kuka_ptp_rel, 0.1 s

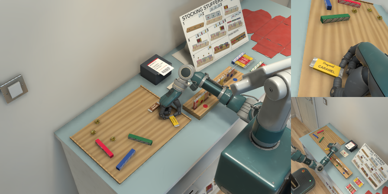R joints 29 32 -17 85 78 -93 -39, 500 -164 2, -31 15 -94, 43 90 0, 11, tips 17 28 106, 18 63 108, 6 43 74, -10 40 65, -21 39 59. Torso joints 718. Base. Camera -89 588 1149, 48 -49 -73, -72 -69 -2

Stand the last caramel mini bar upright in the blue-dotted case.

PTP_REL {A1 -0.03, A2 0.02, A3 0.02, A4 0.18, A5 0.01, A6 -0.03, A7 0.14}
GRIP(0.0)
